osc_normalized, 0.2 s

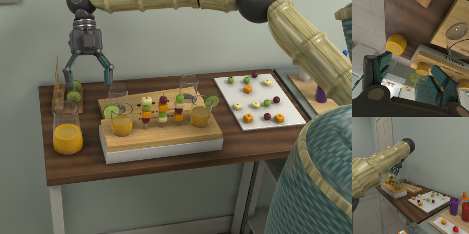R 782 188 154, -56 24 -79, -30 -95 -7, 93. Base. Camera -300 770 955, 62 -51 -59, -60 -80 7

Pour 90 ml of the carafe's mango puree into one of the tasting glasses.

[0.039, 0.125, -0.009, 0.036, 0.185, -0.132, -0.65, 0.000, 0.000, 0.000]
